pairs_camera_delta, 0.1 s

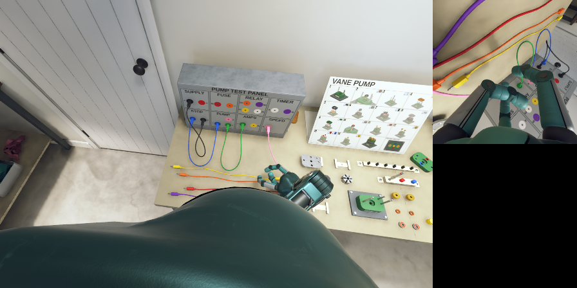R 192 127 814, -54 -18 82, -44 -77 -46, 35, tips 0 30 106, 20 12 152, -21 12 152. Base. Head 18 61. Camera 1688, 0 -49 -87

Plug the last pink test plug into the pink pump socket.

position x=-6 y=+32 z=-12 rotation rx=-0.5 ry=-4.9 rz=-8.7 grip=-1 thumb thumb_x=+0 thumb_y=+0 thumb_z=+0 index index_x=+0 index_y=+0 index_z=-1 middle middle_x=+0 middle_y=+0 middle_z=+0 | base forward=+0 left=+0 turn_left=+0.0 | head pan=-0.1 tilt=+0.0
